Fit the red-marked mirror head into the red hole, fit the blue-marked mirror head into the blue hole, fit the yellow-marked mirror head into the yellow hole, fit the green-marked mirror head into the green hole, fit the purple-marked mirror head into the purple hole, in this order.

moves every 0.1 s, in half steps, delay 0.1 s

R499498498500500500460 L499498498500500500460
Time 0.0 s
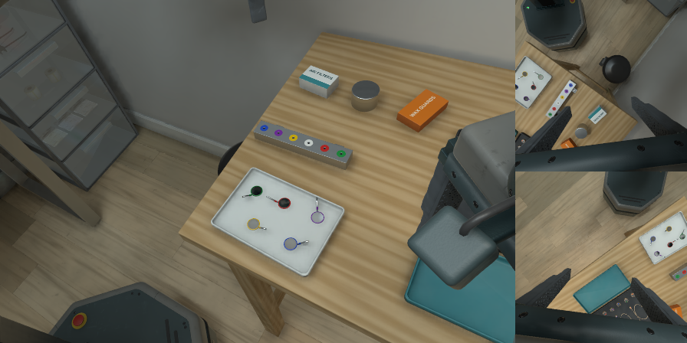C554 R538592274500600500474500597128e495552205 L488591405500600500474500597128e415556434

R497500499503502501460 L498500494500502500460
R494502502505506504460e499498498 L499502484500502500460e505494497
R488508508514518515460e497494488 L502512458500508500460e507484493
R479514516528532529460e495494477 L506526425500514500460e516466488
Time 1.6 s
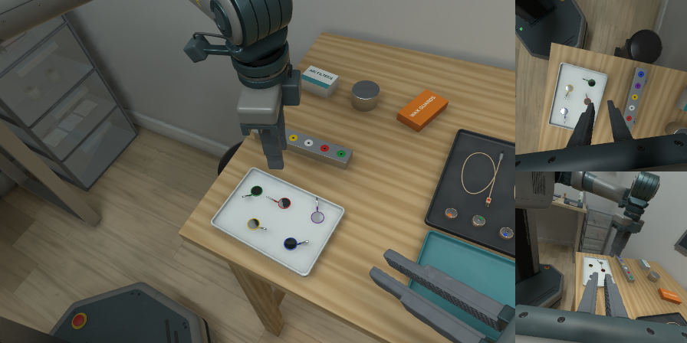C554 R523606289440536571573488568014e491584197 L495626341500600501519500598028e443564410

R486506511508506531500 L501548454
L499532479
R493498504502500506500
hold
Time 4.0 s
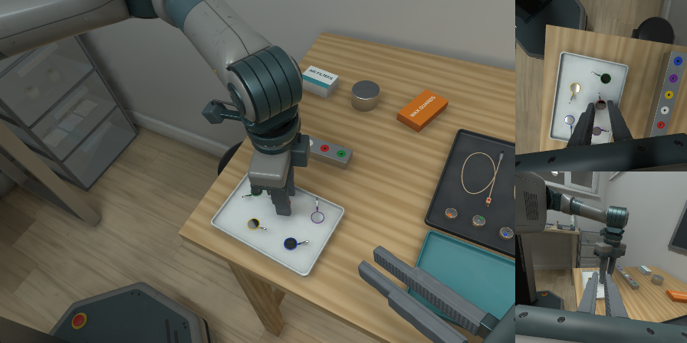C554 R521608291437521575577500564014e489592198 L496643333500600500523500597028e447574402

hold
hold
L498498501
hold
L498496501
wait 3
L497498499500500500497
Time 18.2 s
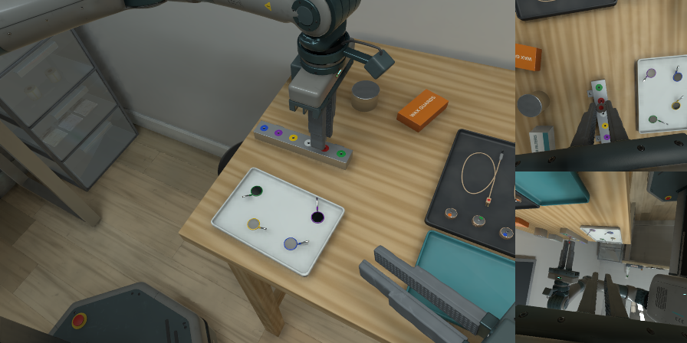C554 R521608291437521575423500436014e494566199 L514635359498600501450500414021e445572406

L497504499500500500514
L497500499500500500508
hold
hold
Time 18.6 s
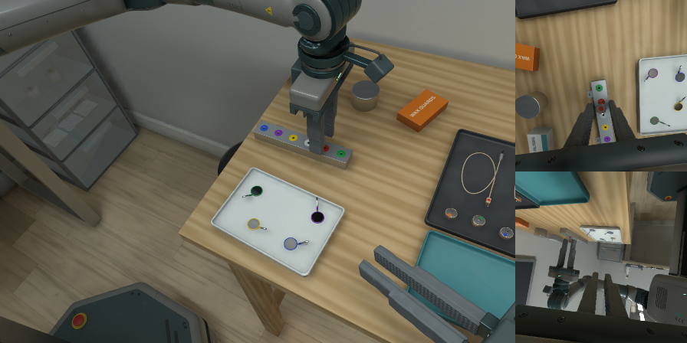C554 R521608291437521575423500436014e494566199 L514637359497600501450500414035e445573406

hold
hold
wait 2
L498490501
L498480501
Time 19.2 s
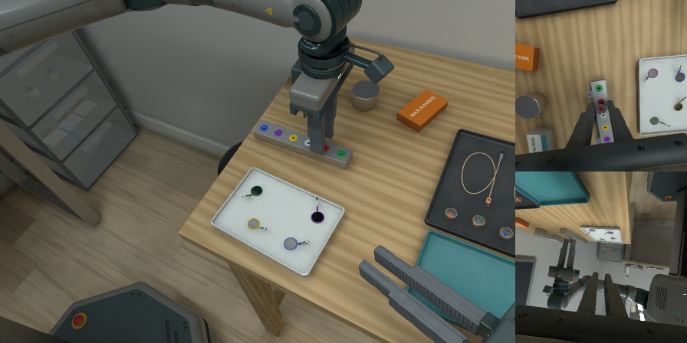C554 R521608291437521575423500436014e494566199 L514637359497600501450500414029e445573406

L498464501
L498452497
L493454481500496500500
L483462459502490499500
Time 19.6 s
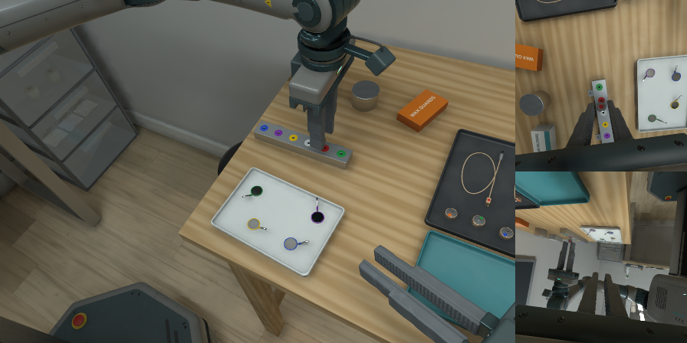C554 R521608291437521575423500436014e494566199 L514633359498600501450500414029e445570406

L468476421502480499500
L454490387501472497500
L444506360499466498500
L438522352499464498500e532524446
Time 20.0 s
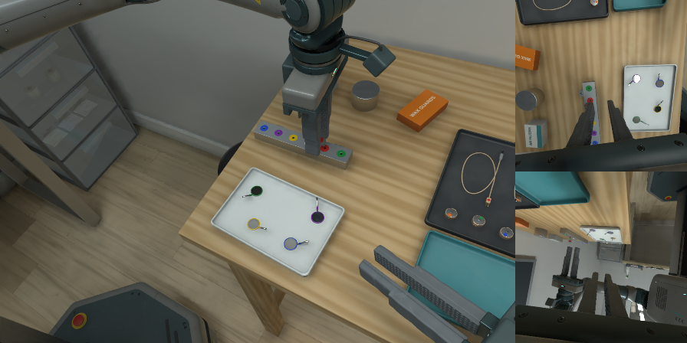C554 R521608291437521575423500436014e494566199 L511628349498600502457501410029e447569403

L438534348499464498500e538528433
L439542354499464498500
L447538377497470499500
L459528407497476499500
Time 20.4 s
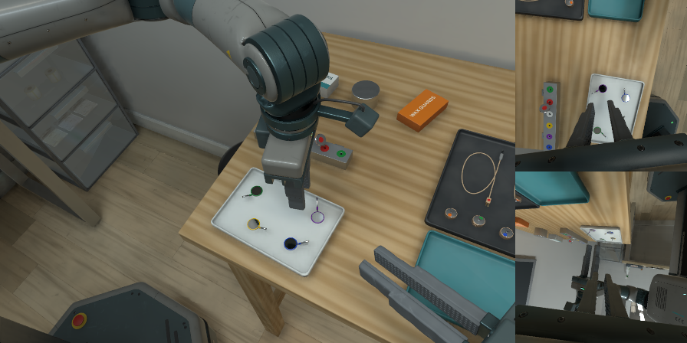C554 R521608291437521575423500436014e494566199 L501633326499600501475501403029e453572394

L474514445
hold
hold
L496500498
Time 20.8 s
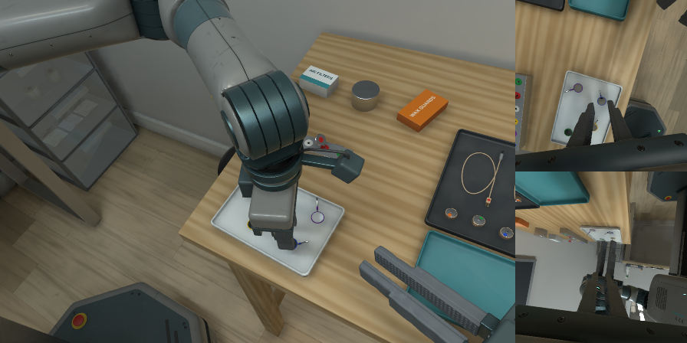C554 R521608291437521575423500436014e494566199 L496636314500600501486500401029e455576388

hold
hold
L498506501
L501516502
L501530502500502500500
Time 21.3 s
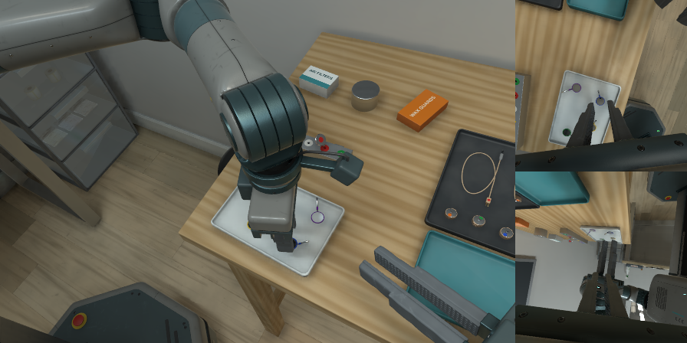C554 R521608291437521575423500436014e494566199 L496637313500600500486500401029e456576387

L501536502
L499534503
L499524503499502498500
L498514501
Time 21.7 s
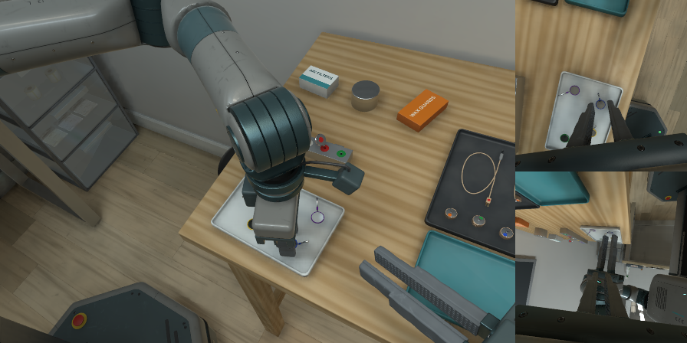C554 R521608291437521575423500436014e494566199 L497642313499600500485500401029e455579387

L498506501
hold
hold
hold
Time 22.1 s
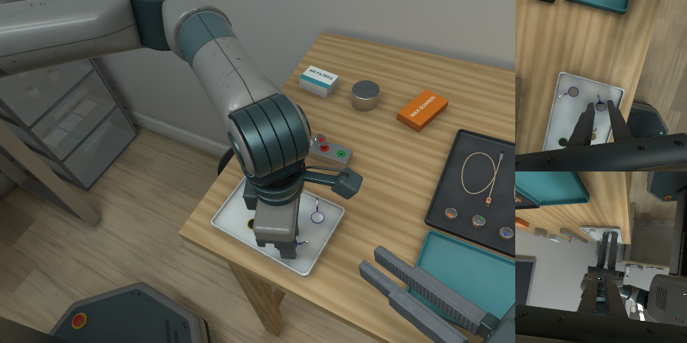C554 R521608291437521575423500436014e494566199 L497644314500600500484500401029e455580388

hold
hold
hold
L498498504
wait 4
L497498499500500500497
L498498501500500500496
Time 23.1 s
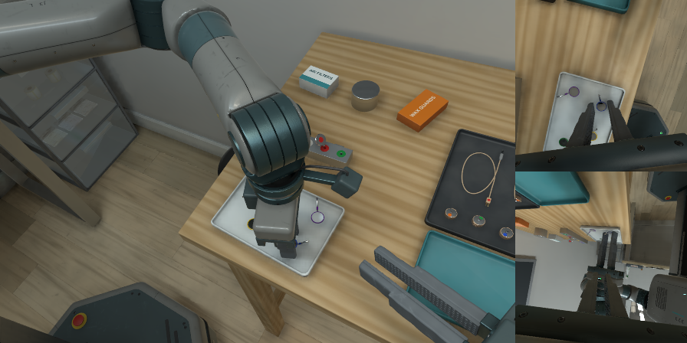C554 R521608291437521575423500436014e494566199 L497644314500600500484500401029e455580388

hold
L498498501500500500497
hold
L497498499500500500497
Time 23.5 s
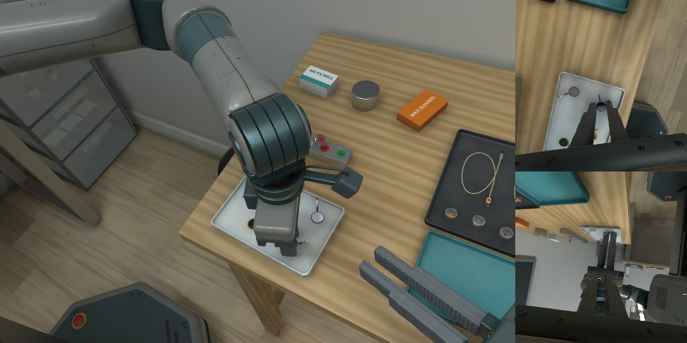C554 R521608291437521575423500436014e494566199 L497644314500600500484500401022e455580388

hold
hold
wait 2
L497490502
L497478502
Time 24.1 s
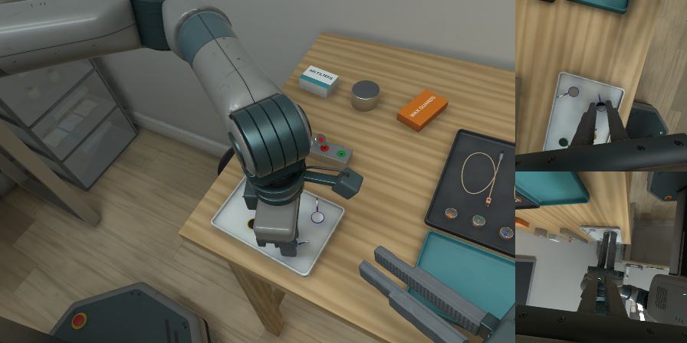C554 R521608291437521575423500436014e494566199 L497644314500600500484500401021e455580387

R497498502501500502500 L498452501
R497498502502500503500 L498426501499502498500
R497498502507500507500 L497404507495510496500
R495498503511500510500 L494392513492520491500
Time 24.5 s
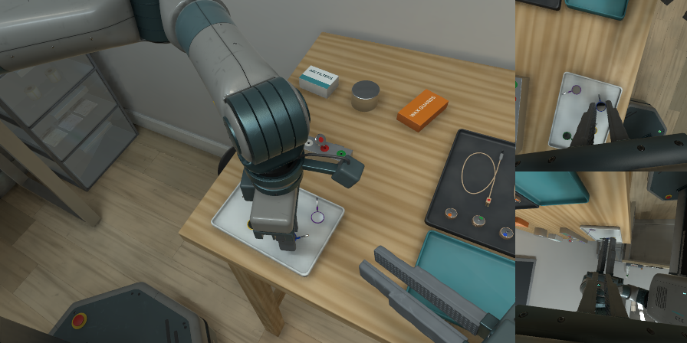C554 R521608291437520575423500436014e494566199 L497637314500600500484500401021e455577388

R485496514515500512500 L491390527485536484500
R470496531516500514500 L489396538480550477500
R442496566518500512500 L484418546477558472500
R417498596516500514500e500528514 L484442549477562467500
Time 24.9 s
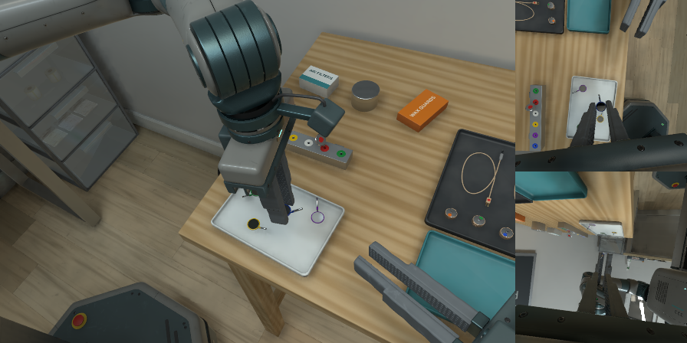C554 R519608294436510576423500436014e494571200 L496620318508599491465494407021e452569396

R398498618514500510500e503520519 L485468540479562464500
R391498627 L489486531482562461500
R402496613505500504500 L492494517484552465500
R419496592 L495498508489542472500
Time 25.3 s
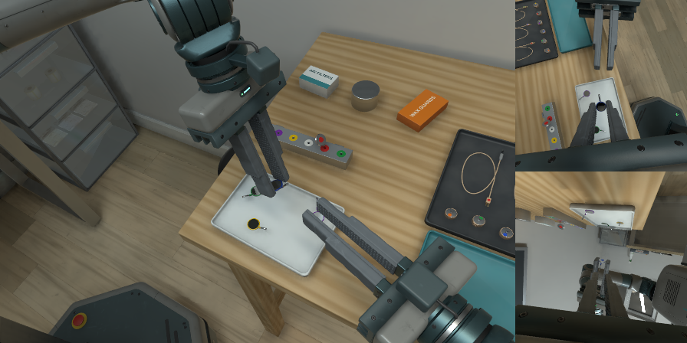C554 R504608311436501576424500436014e494574202 L494615324521594475435495424021e441571411

R446496561 L497498502493526481500
R466498536
hold
L499498498
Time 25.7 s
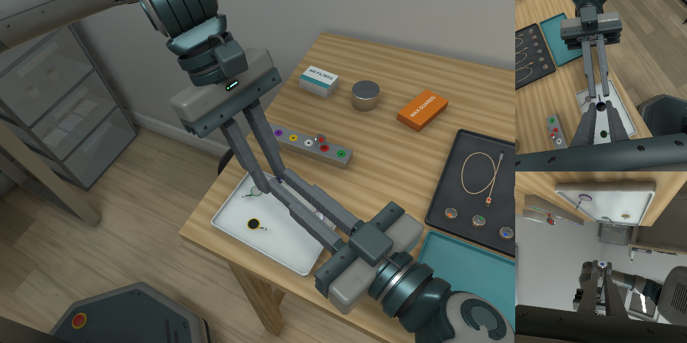C554 R496608321436500576424500436014e495575205 L494615324527591468424499435021e435575417

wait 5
R499498498 L499498498
hold
hold
R499498498500500500486
hold
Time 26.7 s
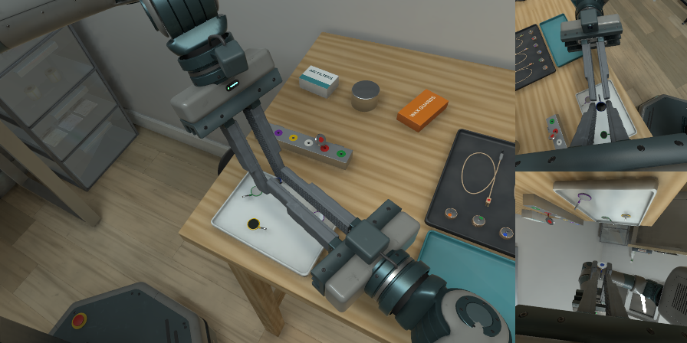C554 R496608322436500576424500436014e495575205 L494615324527591467424499435021e435575417

hold
hold
L497498499500500500510
hold
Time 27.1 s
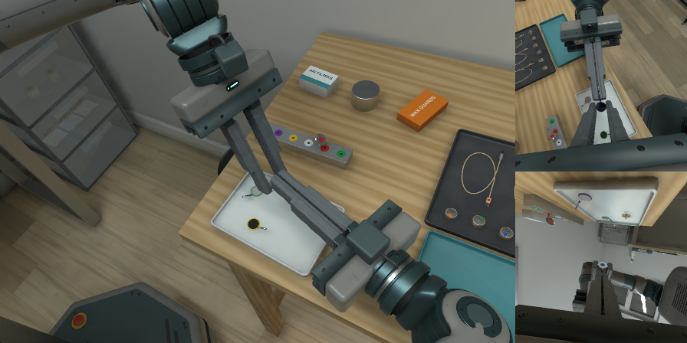C554 R496608322436500577423500436002e495575205 L494615324527591467424499435021e435575417

hold
R497498499
L497496499
L498492501
R497498499504500495500 L497480502
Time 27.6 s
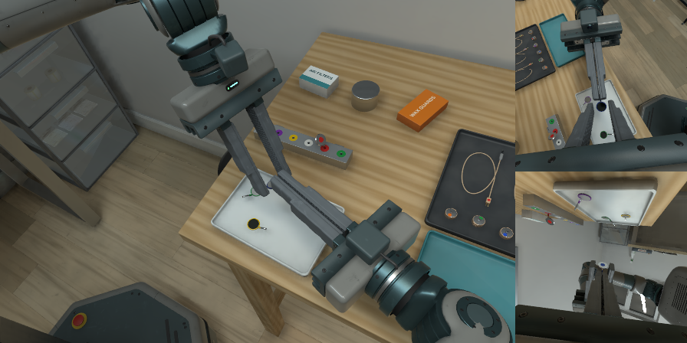C554 R496608322436500576424500436002e495575205 L494615324527591467424499435031e435575417

R497498499511500488500 L497464502
R497498499529500467500 L495446503
R497498499551502439500 L493434504
R497498499574502412500 L492428505
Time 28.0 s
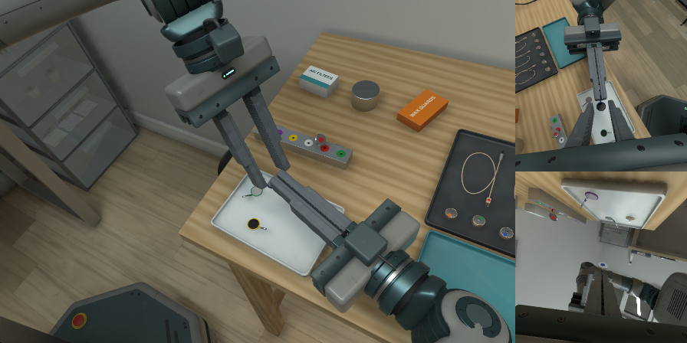C554 R496608322435500576424512436002e494576205 L494609325527591467424499435031e435573417

R497498499591502394500e487552491 L492428505
R499498498599500384500 L493440504
R499498498601500380500 L495458503
R500500500603500379500 L497474502
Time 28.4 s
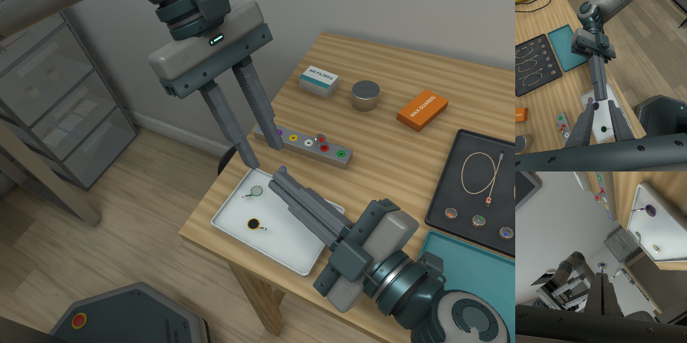C554 R495608322436500577450576458002e493583203 L493599326527591467424499435031e436566417

R500500500603500379500
R500498500605500378500e482560505
R497498499605500378500
R497498499605500378500
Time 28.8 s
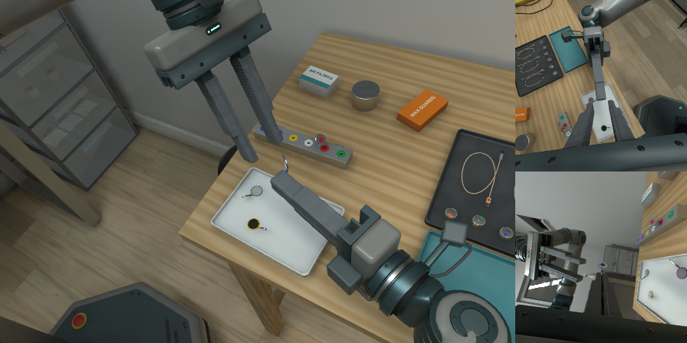C554 R496608322436500577512599510002e490593202 L493597326527591467424499435031e436564417

R497498499605500378500
R497498499603500379500
R497498499599500384500e480552517
R497498499584500401500 L499500498
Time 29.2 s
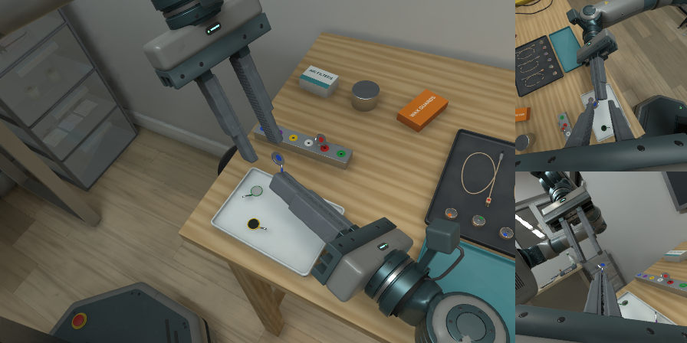C554 R496608322436500577565552555002e486602203 L493597326527591467424499435031e436564417

R497498499562500427500 L501506497
R499498498538500456500 L503516493
R497498499519500478500 L507528488
L509532487
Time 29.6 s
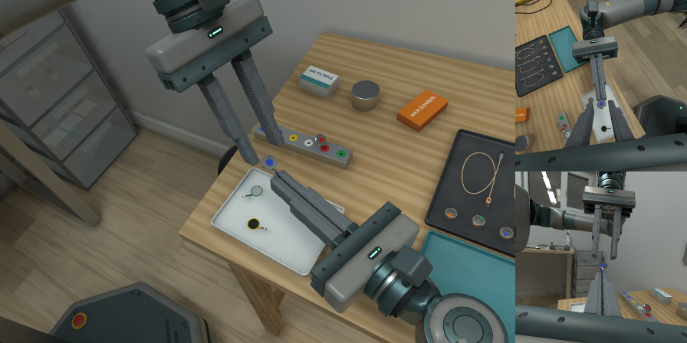C554 R496608322436500577577503564002e484608204 L493598325527591467424499435031e436565417

L507530488
L505520492
hold
hold
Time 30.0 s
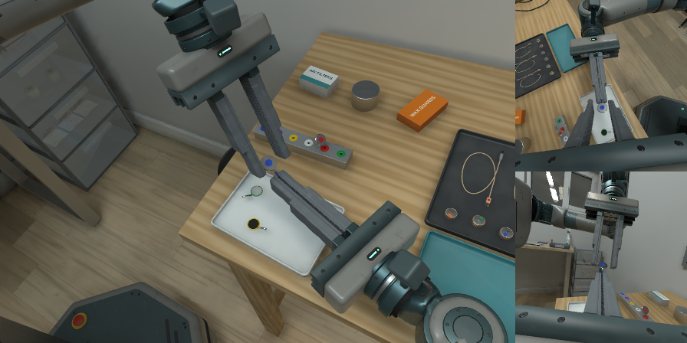C554 R496608322436500577577500564002e484608205 L495603324527591467424499435031e437568416

hold
hold
L496498498499500498500
hold
L493500497498500497500
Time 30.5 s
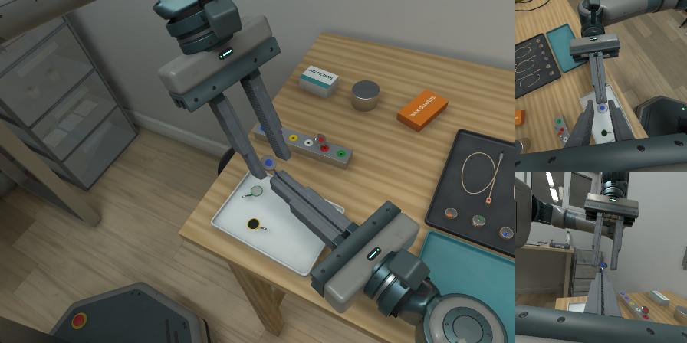C554 R496608322436500577577500564002e484608205 L495603323527591467424499435031e437568416

L493500497498500497500
hold
hold
hold
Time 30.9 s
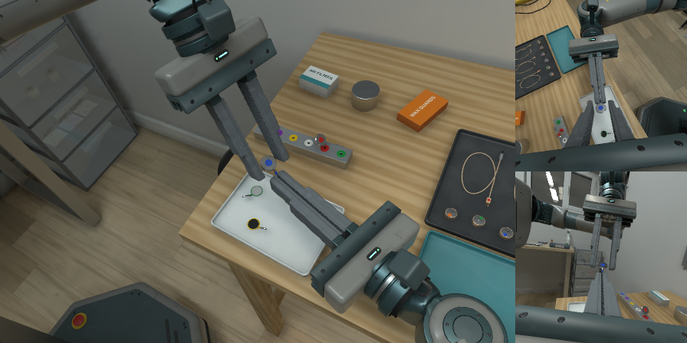C554 R496608322436500577577500564002e484608205 L494603323528590466424500435031e436569417

L498498501500500500469
hold
hold
hold
R498498501500500500514
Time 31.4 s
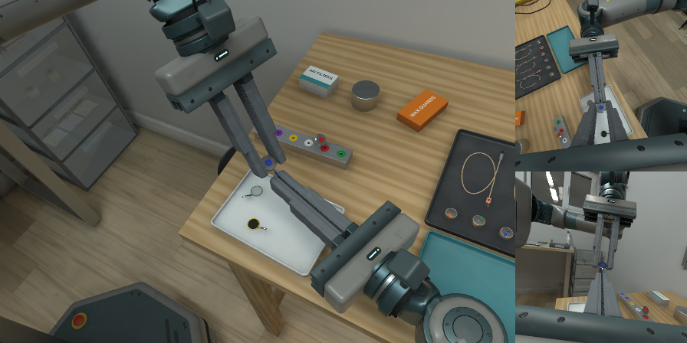C554 R496608322436500577577500564001e484608205 L494603323528590466424500435021e436569417

R498498501500500500512
hold
hold
R500498496
R507498488 L498498504
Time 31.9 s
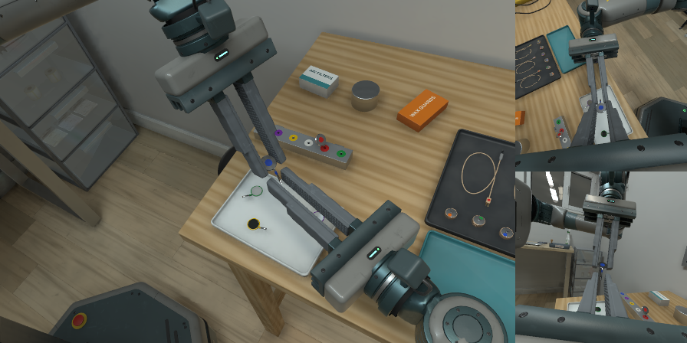C554 R496608322436500577577500564013e484608205 L494603323528590466424500435021e436569417

R517498475 L496498512
R541498450 L492498539
R561498425 L486500566
R579498404497500495500 L482504597504496507500
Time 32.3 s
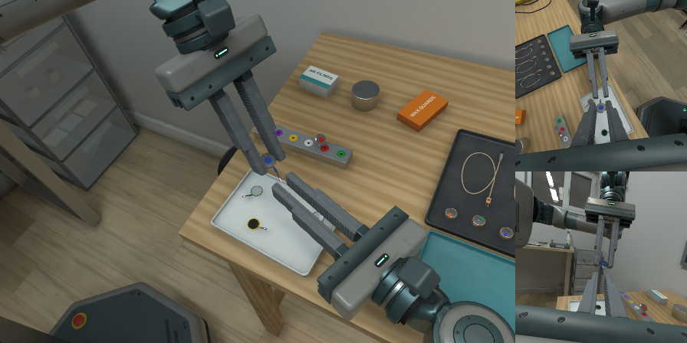C554 R498608319436500577577500564013e484608204 L494603325528590466424500435021e435569418

R587498394493500493500 L478512621509490513500e438490554
R589498391488500489500 L477526634514482522500
R584498394484500486500 L475542642520478528500
R568498413480500484500 L473558643524474530500
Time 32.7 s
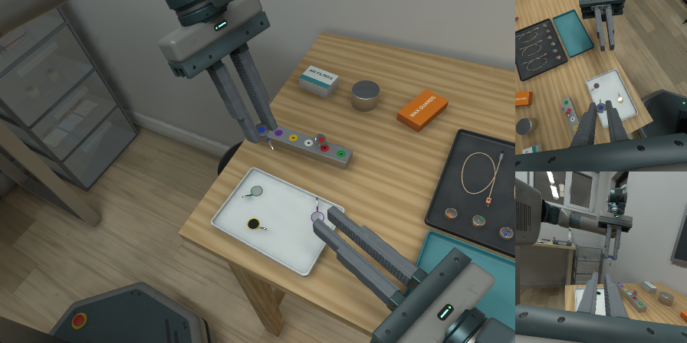C554 R511608303436504577577500564013e486602201 L491605342525592470427498432021e425568427

R548496438480500484500 L474568640527472530500
R525498465484498486500e516454502 L475574628528470532500
R511498484488498489500 L479576611528470529500
L485574581526474526500
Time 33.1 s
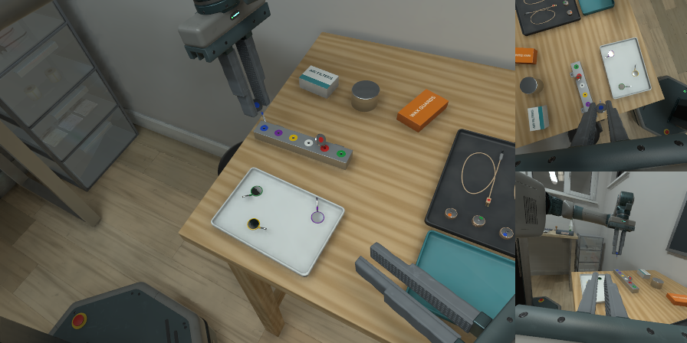C554 R521608292437516576577500564013e488594199 L488615364512598485438496422021e419568431

R501500497495500496500 L490572551522480519500
R499498498 L494562523516486514500
L497550509
L497532502
